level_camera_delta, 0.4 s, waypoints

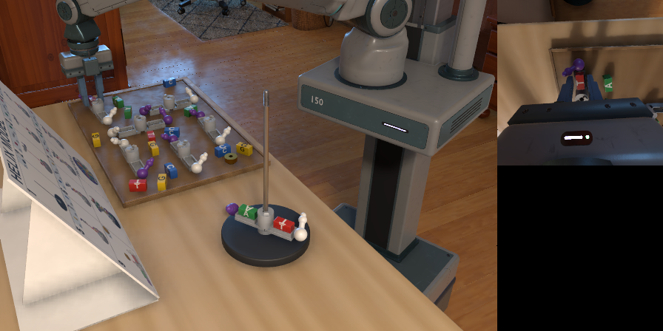R -384 563 1198, -1 100 0, 86 1 51, 26. Camera 598, -1 54 84, 100 1 0

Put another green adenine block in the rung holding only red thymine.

R520471505500495500500
